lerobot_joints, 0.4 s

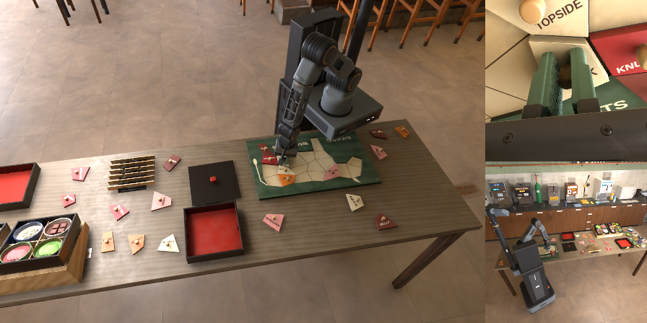R joints 78 39 129 -1 12 -38, 127 -323 27, 0 0 -100, -63 -77 0, 12. Torso joints 564. Base. Camera 843 -962 1148, -55 32 -77, 51 86 0
{"j1.pos": 78.2, "j2.pos": 39.4, "j3.pos": 128.9, "j4.pos": -0.8, "j5.pos": 11.7, "j6.pos": -38.1, "grip.pos": 13, "t1.pos": 564.4, "forward.pos": 0.0, "left.pos": 0.0, "turn_left.pos": 0.0}

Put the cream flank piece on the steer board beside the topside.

{"j1.pos": 78.7, "j2.pos": 40.5, "j3.pos": 128.3, "j4.pos": -0.8, "j5.pos": 11.2, "j6.pos": -38.5, "grip.pos": 0, "t1.pos": 564.4, "forward.pos": 0.0, "left.pos": 0.0, "turn_left.pos": 0.0}
